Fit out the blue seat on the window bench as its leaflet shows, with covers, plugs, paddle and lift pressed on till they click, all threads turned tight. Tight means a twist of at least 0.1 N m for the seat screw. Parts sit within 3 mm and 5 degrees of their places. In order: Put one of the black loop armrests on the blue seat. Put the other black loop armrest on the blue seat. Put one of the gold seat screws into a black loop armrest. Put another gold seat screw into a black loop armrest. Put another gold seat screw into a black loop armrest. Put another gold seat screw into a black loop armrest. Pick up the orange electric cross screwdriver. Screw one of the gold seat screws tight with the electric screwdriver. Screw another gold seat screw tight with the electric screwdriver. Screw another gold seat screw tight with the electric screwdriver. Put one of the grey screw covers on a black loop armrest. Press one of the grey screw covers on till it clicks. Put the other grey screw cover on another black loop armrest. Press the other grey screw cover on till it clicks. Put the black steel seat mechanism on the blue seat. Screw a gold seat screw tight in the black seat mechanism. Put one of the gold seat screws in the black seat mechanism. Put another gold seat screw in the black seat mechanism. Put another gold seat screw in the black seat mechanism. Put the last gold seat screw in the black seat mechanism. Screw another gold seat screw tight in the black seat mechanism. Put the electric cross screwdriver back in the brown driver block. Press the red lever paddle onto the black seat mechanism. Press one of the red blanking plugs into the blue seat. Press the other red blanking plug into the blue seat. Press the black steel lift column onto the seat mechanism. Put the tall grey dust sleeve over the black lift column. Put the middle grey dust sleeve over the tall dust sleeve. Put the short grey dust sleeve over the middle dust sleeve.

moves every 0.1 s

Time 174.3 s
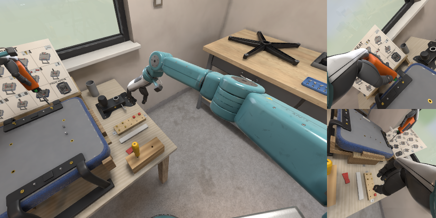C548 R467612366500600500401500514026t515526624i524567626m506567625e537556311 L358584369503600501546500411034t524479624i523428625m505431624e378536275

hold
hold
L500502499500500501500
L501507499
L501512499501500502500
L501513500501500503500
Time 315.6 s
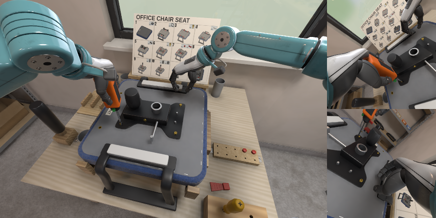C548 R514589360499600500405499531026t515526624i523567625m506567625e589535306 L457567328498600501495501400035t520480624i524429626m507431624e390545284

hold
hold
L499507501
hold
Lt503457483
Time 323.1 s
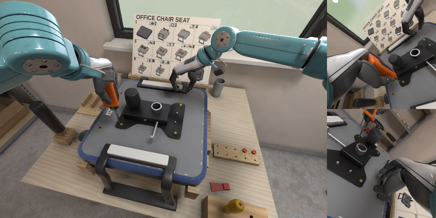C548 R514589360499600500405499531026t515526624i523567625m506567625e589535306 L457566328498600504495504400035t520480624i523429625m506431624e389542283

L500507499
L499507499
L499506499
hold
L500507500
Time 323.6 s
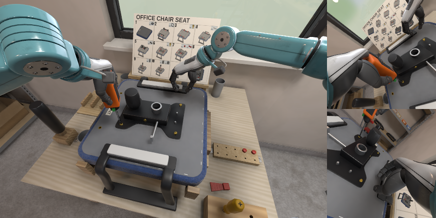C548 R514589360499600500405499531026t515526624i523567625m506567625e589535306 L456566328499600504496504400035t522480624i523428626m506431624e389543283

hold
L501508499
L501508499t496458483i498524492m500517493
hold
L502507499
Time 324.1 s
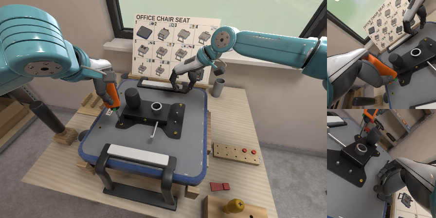C548 R514589360499600500405499531026t515526624i523567625m506567625e589535306 L456567328499600504498504400034t525480624i521428625m506433624e389543283

Lt493458483
hold
L501508499
Lt492458483i500524492
hold
hold
Lt491458483
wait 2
L501502499499497501500t490457483
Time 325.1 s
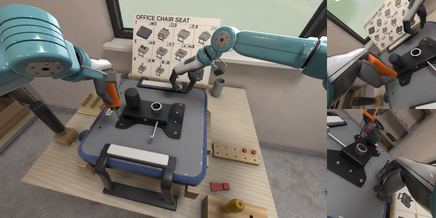C548 R514589360499600500405499531026t515526624i523567625m506567625e589535306 L456566328498600504498504400034t525480624i522428625m506433624e389543283

L501497499499491501500e507490506
L502494499499487500500e508482507
L501492499499484500500e510478508
L500492499499483500500e511477508
L500492499500484501500t497458483i498523493m499520492e512477507
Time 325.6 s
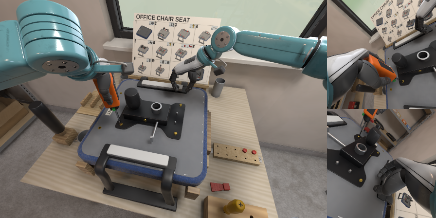C548 R514589360500600500405499531026t515526624i523567625m506567625e589534305 L456565327497600503523504403035t513479624i524429625m507429625e394535286

L501495499499484501500t502459483m498522491e511479506
L501498500500485500500t507459484e511482505
L500500500500490500500
Lt509459483m499523490
hold
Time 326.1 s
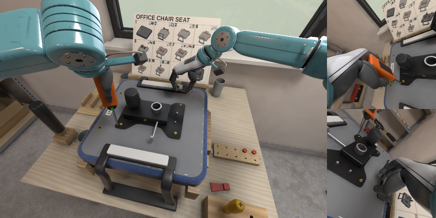C548 R514589360499600500405499531026t515526624i523567625m506567625e589534306 L457564327496600502543504410035t511479624i525430625m506428625e398528288

Lt509458483
hold
R494499501500501500500 L500496500t509458483i496522493
R483497502500503500500 L500491500e499489498
R470494503500505500500 L496484500500502500500t509458483e493480493
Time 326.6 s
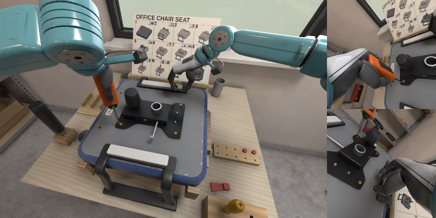C548 R511588361499600500405499533026t515526624i523567625m506567625e586534307 L457563327496600502543504410035t515479624i524429626m507429625e398526288

R461492504500506500500 L488477501500506500500e486471485
R456492505500507499500 L477474501500510500500
R453491505500508500500e461488511 L466475501500514500500e463478466
R453492505500508500500e459489509 L459481501500516500500e458489460
R454491505500507500500e458491506 L455486501500517500500
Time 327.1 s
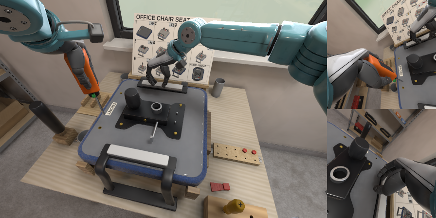C548 R488584364500600499411500545026t515526624i523567625m506567625e568529312 L443551328496600503524504403035t519480624i524429626m506430625e384516275

R454491506500507500500 L454492501500517500500
R454491506501508500500 L453495502500517499500t505457482m499520491
R459492504501507500500 L458496501500515500500
R468494503501505500500 L468496501500511500500
R480496502501503501500 L481496500500507500500
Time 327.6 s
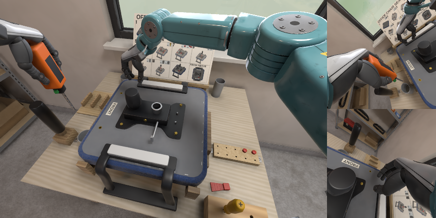C548 R466580366501600500417501555026t515526624i523567625m506567625e546527313 L422549329498600503497503400035t520480624i523429626m506431625e369523257

L492497500
hold
R501500500500500500500
hold
hold
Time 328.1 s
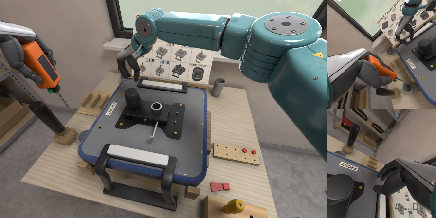C548 R464579367500600500417500556026t515526624i523567625m506567625e544527313 L419548329498600503494503400035t520480624i523429626m506431625e368523255

R500500500 B500500499
B496497492
B489491480
B480485465
B472479452
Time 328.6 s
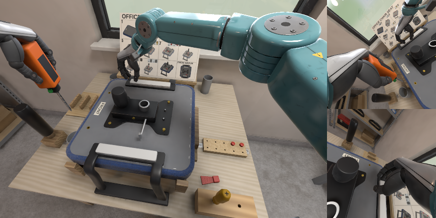C548 R464580367500600500417500556026t515526624i523567625m506567625e541527315 L419549329498600503494503400035t520480624i523429626m506431625e366523254

B467475442
L501499499 B463473435
B460472430
B459471429
B460472431
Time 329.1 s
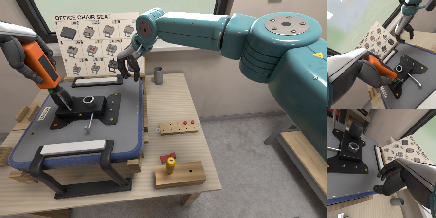C548 R464579367500600500417500556026t515526624i523567625m506567625e539527316 L419549329498600503494503400035t520480624i523429626m506431625e364524254

B463474436
B468477444
B474481454
B482486467
B490492481
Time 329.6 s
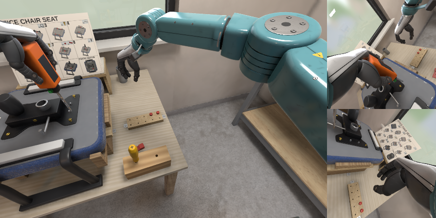C548 R464579367499600500417499556026t515526624i523567625m506567625e542527314 L419548329497600503495503400035t520480624i523429626m506431625e366524255

hold
hold
hold
hold
hold
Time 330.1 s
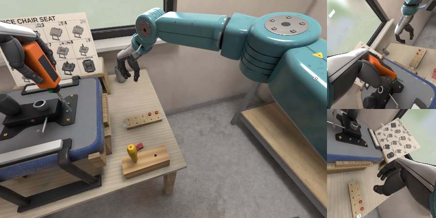C548 R464579367500600500417500556026t515526624i523567625m506567625e543527313 L419549329498600503494503400035t520480624i523429626m506431625e367524255

L487498503500504500500
L473501506500509500500
L470515507500511499500
L475528506500511500500
L485527503500508500500
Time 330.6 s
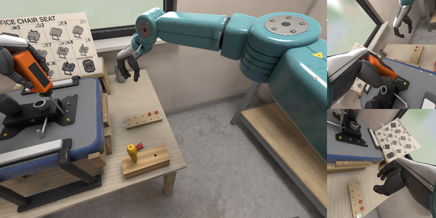C548 R464579367500600500417500556026t515526624i523567625m506567625e544527313 L408556332498600503479503402035t520480624i523429626m506431625e364529249

L495518501t504457482i498524492
L500508500
L501502500
hold
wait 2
L500502500
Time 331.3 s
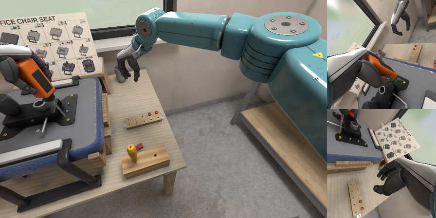C548 R464579367500600500417500556026t515526624i523567625m506567625e544527313 L407560332499600503477503403035t521480624i524429626m506431624e363531248

L499508501
L498511501500499501500
L498511501
L499510501
L499511501
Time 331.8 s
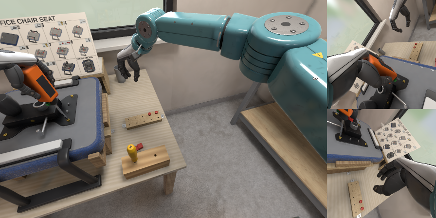C548 R464579367500600500417500556026t515526624i523567625m506567625e544527313 L406565333498600504478503402035t521480624i524429626m506431624e363532247

L499512500
L499513500
L499513500t499457482i497523492m499518492
L499514500
L499513500
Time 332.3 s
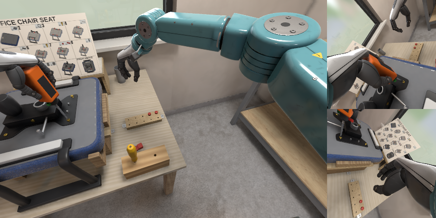C548 R464579367500600500417500556026t515526624i523567625m506567625e543527313 L406565333499600504478504402035t520480624i524429625m506431624e363533248

hold
L498511500
L498510499
L498509499
hold
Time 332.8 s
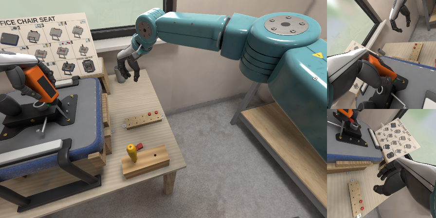C548 R464579367500600500417500556026t515526624i523567625m506567625e543527313 L406566333499600504478504402035t520480624i524429625m506431624e363533247

hold
L499508500
hold
hold
L499509500
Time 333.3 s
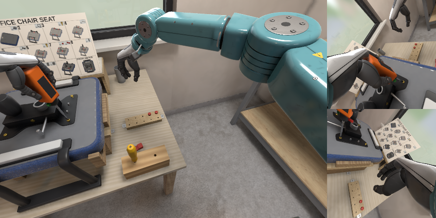C548 R464579367500600500417500556026t515526624i523567625m506567625e543527313 L406566333499600504478504402035t520480624i524429625m506431624e363533247

hold
hold
hold
hold
hold
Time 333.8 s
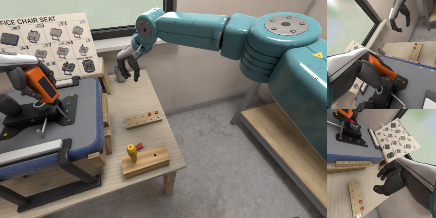C548 R464579367500600500417500556026t515526624i523567625m506567625e543527313 L406566333499600504478504402035t520480624i524429625m506431624e363533247

L498509500
hold
hold
hold
hold
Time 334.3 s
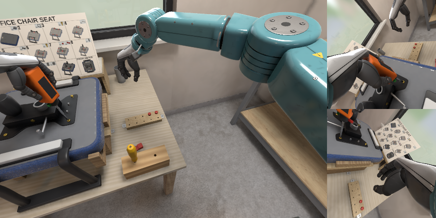C548 R464579367500600500417500556026t515526624i523567625m506567625e543527313 L406566333499600504478504402035t520480624i524429625m506431624e363533247

hold
L499509499
hold
hold
hold
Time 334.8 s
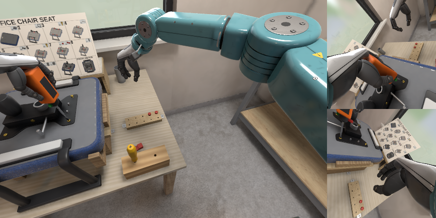C548 R464579367500600500417500556026t515526624i523567625m506567625e543527313 L406567333499600504480503402034t526480624i522429625m505433624e363533247

Lt493457483m500515494
hold
hold
L500503500500497501500
L500499499500491501500t491457483
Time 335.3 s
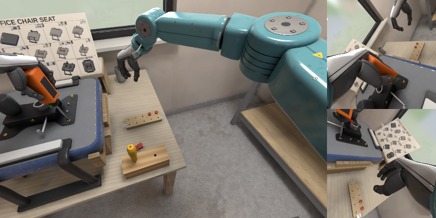C548 R464579367500600500417500556026t515526624i523567625m506567625e543527313 L406567333498600504483503402034t525480624i523429625m505433624e363533247

L500496500500486501500
L499494500500483501500
L499493500500483501500m500518492
L500493499501484501500
L501498499500484501500t502458483i498523493m500521491
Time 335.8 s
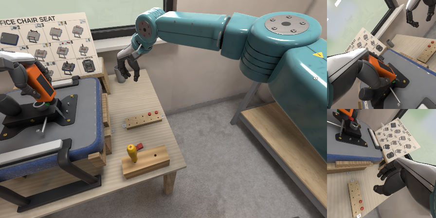C548 R464579367500600500417500556026t515526624i523567625m506567625e544527313 L406565332497600503512503401035t513479624i524429625m506429625e364532251

R500501500 L500500500500485500500
L500500500500490500500t505458484
L500499499
Lt507458484
hold
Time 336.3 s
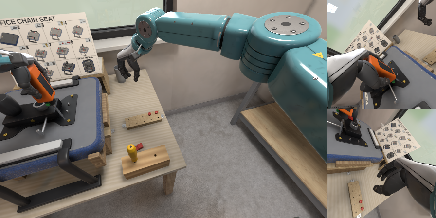C548 R464579367500600500417500556026t515526624i523567625m506567625e544527313 L406565332496600503527504404035t514480624i525430625m507429625e366531253

hold
L500494500t507457483
L500487501
L498478510500502500500
L495471521500504500500
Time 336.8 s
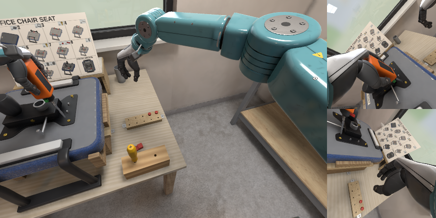C548 R464579367500600500417500556026t515526624i523567625m506567625e544527313 L406560334496600503526504403035t516480624i525430625m507430625e366530255

L490472534500505500500e511487519
L488477542500505500500t507457482e515487524
L486488547500506500500
L486499548500506500500
L487513544500505500500
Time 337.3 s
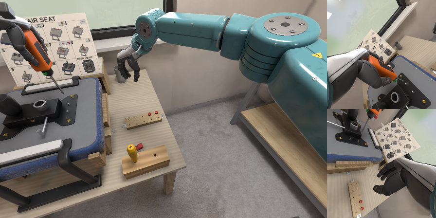C548 R464580367500600500417500556026t515526624i523567625m506567625e544527313 L399552355497600501516502401035t518480624i525429626m507430625e375526268

L490522536501504501500
L494522520
L498516507501501500500
L500508500t506457482i496523492
hold
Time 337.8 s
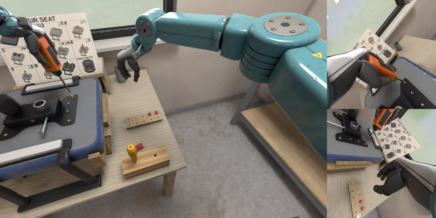C548 R464580367500600500417500556026t515526624i523567625m506567625e544527313 L397560365497600502512502401035t519480624i524429626m507430625e378530273

L500500500
hold
hold
hold
hold
L499499499
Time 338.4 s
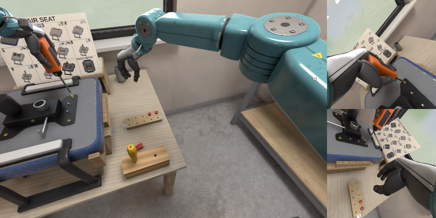C548 R464580367500600500417500556026t515526624i523567625m506567625e544527313 L397561365497600502512503401035t522480624i523429625m506432625e378530273

Lt501457483
hold
hold
hold
L500505500
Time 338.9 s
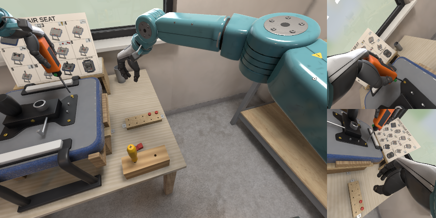C548 R464580367500600500417500556026t515526624i523567625m506567625e544527313 L397561365497600502512503401035t521480624i523429625m506431625e378530273

L499511500
L499514500
L499513500
L499512500
L499513500500500500500
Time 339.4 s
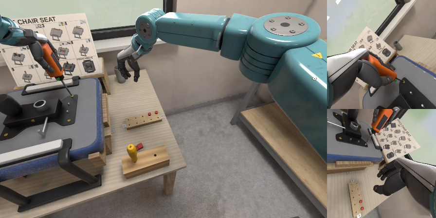C548 R464580367500600500417500556026t515526624i523567625m506567625e543527313 L396565366497600503512504401035t521480624i523429625m506432624e377533272

L499514500
L499515500
Lt499457483m499518493
L499515500
hold
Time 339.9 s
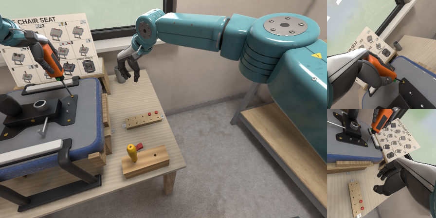C548 R464580367500600500417500556026t515526624i523567625m506567625e543527313 L396566366497600504512504401035t520480624i523429625m505432624e377533272

hold
L498512500
L498511500
hold
hold
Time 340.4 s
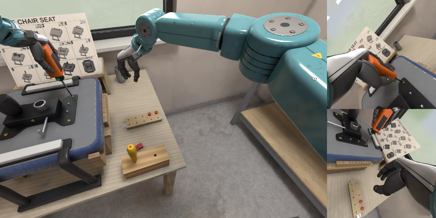C548 R464580367500600500417500556026t515526624i523567625m506567625e543527313 L396566365498600504512504401035t520480624i523429625m505432625e377533272

L499510500
hold
hold
hold
L498510500
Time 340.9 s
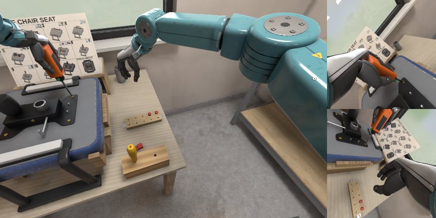C548 R464580367500600500417500556026t515526624i523567625m506567625e543527313 L396566365497600503512504401035t520480624i523429625m505432625e377533272

hold
hold
L499510500
hold
hold
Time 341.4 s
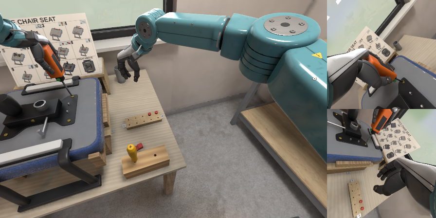C548 R464580367500600500417500556026t515526624i523567625m506567625e543527313 L396567365498600503512504401035t520480624i523429625m505431625e377533272

L498510500
hold
L498510500
hold
L499510500
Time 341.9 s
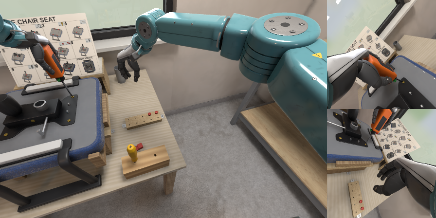C548 R464580367500600500417500556026t515526624i523567625m506567625e543527313 L396567365498600503512504401035t520480624i523429625m505432625e377534272

hold
L499510500
hold
hold
Lt495457483m500515493
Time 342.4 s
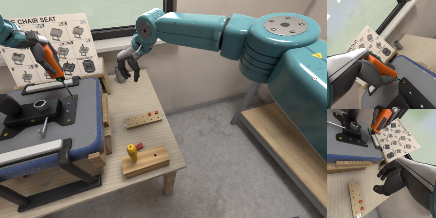C548 R464580367500600500417500556026t515526624i523567625m506567625e543527313 L396567366498600503514504401034t526480624i522429625m505434624e377533272

hold
Lt492457482
hold
hold
L500505500499496501500t491457483
L500500500499490501500
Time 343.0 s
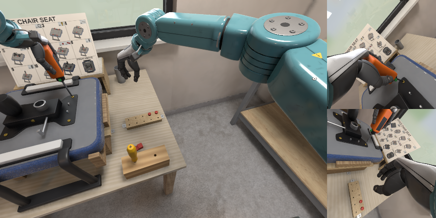C548 R464580367500600500417500556026t515526624i523567625m506567625e543527313 L396567365497600503520503402034t523480624i522429625m505433624e377533272

L500497500500486501500
L499495499500484501500
L499495499500483501500t495457483m501518493
L500495499500484501500
L501497499500484501500t501458483m500521491
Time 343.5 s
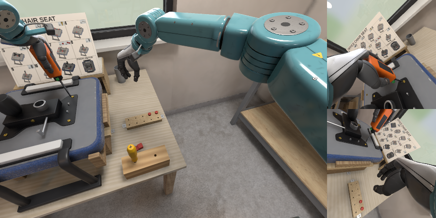C548 R464579367500600500417500556026t515526624i523567625m506567625e544527313 L396565365496600502547503412035t512480624i523430625m506429625e380532275

L500499500500485500500
L500500500500490500500t507458483i498522493m499522490
hold
hold
L501499500t507458483
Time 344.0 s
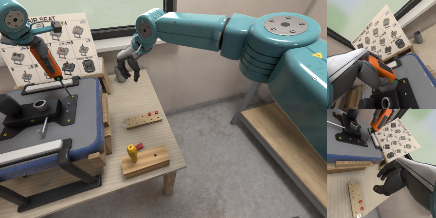C548 R464580367500600500417500556026t515526624i523567625m506567625e544527313 L396565365496600501558503418035t513480624i524430625m507429625e383531277

hold
hold
L500493500t507457483
L501487497500501500500
L506483485500503500500
